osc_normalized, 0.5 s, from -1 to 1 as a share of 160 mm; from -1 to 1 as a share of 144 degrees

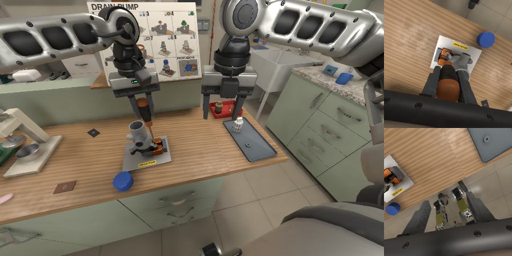R 352 -197 252, 0 0 -100, -40 -91 0, 68. L 466 -2 229, -4 0 -100, -3 100 1, 29. Base. Head -20 44. Camera 117 -28 470, 68 -25 -69, -34 -94 0

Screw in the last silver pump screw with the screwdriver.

[0.000, 0.000, 0.000, 0.000, 0.000, 0.000, -0.23, -0.003, 0.012, -0.001, -0.002, 0.000, -0.444, 1.00, 0.000, 0.000, 0.000, 0.000, 0.000]
